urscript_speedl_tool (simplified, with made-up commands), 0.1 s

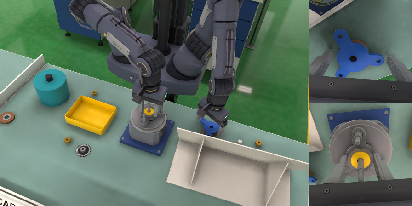R 15 777 661, 0 100 0, -93 0 36, 47. L 259 890 689, 0 100 0, -63 0 77, 102. Base. Camera 916, 3 74 67, 100 -4 0

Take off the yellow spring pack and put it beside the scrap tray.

right: speedl(in_tool([0.004, 0.000, -0.061, 0.00, 0.00, 0.00]), a=5)
right: rq_move(169)
left: speedl(in_tool([0.000, 0.000, 0.000, 0.00, 0.00, 0.00]), a=5)
left: rq_move(18)
set_base([0.000, 0.000, 0.00])
